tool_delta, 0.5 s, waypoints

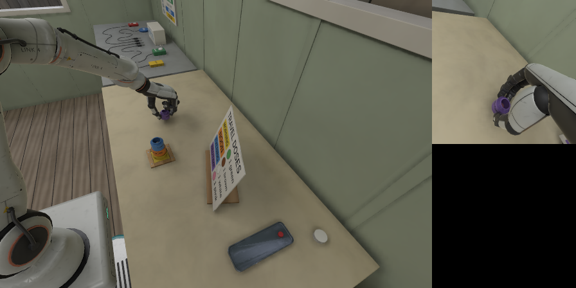R -223 582 750, 0 100 0, 72 0 70, 36, tips 22 37 176, 34 94 178, 9 95 178, -14 57 89, -30 56 80. Base. Camera 625, 3 72 69, 100 -4 0

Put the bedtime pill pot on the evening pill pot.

R467479472500500463484t500512498i499495499m499493498r500501492l500502494 B500500500
